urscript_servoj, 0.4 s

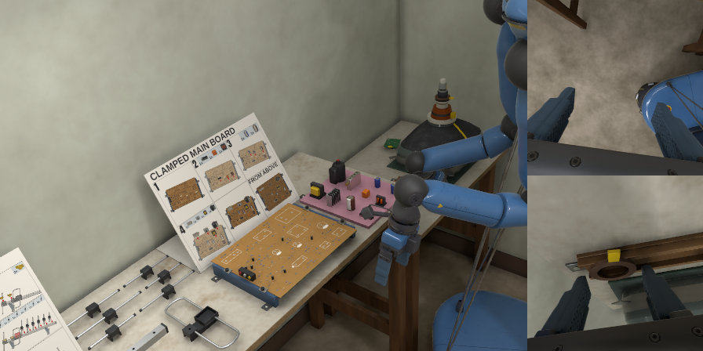R joints 7 -16 86 -37 -89 120, 227 -369 33, -33 -57 -76, 87 -50 0, 63. L joints 17 -14 129 0 -103 135, 362 302 226, 19 6 -98, -46 -88 -14, 94. Torso joints 662. Base. Camera 321 1402 1174, 25 -82 -51, -97 -21 -12
servoj([0.1194, -0.2762, 1.4937, -0.6460, -1.5515, 2.0970]) # right
rq_move(83) # right
servoj([0.3012, -0.2485, 2.2512, 0.0049, -1.8004, 2.3542]) # left
rq_move(0) # left
set_torso([0.662])
set_base([0.000, 0.000, 0.0000])

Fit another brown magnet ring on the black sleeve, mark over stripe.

servoj([0.1252, -0.2756, 1.4885, -0.6487, -1.5439, 2.0958]) # right
rq_move(132) # right
set_base([0.000, 0.000, 0.0001])
